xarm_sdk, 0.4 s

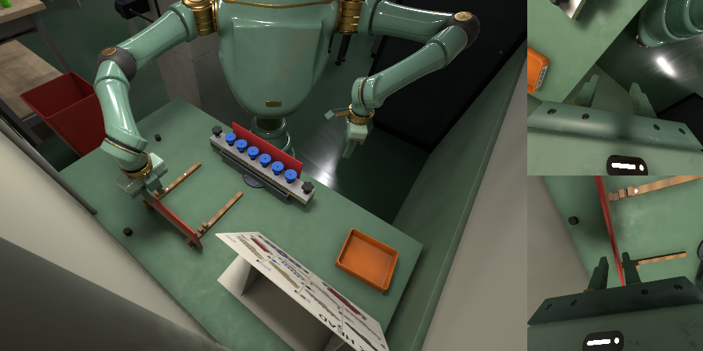R 560 -361 1024, -1 -2 -100, -77 64 -1, 26. L 400 217 1032, 0 0 -100, -99 17 0, 56. Base. Camera 954 -85 1657, -58 4 -81, 4 100 2
right.set_servo_cartesian([560.2, -360.7, 1023.8, -179.7, -0.9, -129.6])
right.set_gripper_position(199)
left.set_servo_cartesian([399.7, 217.1, 1032.0, -180.0, 0.0, -99.8])
left.set_gripper_position(431)
base.move(0.0, 0.0, 0.0)

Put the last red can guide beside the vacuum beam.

right.set_servo_cartesian([561.4, -360.5, 1012.3, -179.1, -0.8, -129.6])
left.set_servo_cartesian([399.5, 217.3, 1032.1, -180.0, 0.0, -99.8])
